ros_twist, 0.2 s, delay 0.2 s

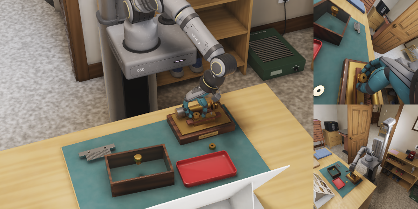R 522 41 95, 11 12 -99, -62 -77 -16, 29, tips 13 19 104, 21 61 105, 5 60 105. Base. Camera 1693 -472 1221, -73 23 -65, 33 94 -3

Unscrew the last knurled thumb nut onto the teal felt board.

twist: {linear: {x: 0.000, y: 0.001, z: 0.002}, angular: {x: 0.01, y: 0.01, z: -0.14}}
gripper: {position: 0.017}
thumb: {thumb_x: 0.003, thumb_y: 0.020, thumb_z: -0.005}
index: {index_x: 0.001, index_y: -0.012, index_z: -0.002}
middle: {middle_x: 0.000, middle_y: -0.010, middle_z: -0.004}
cmd_vel: {linear: {x: 0.000, y: 0.000}, angular: {z: 0.00}}
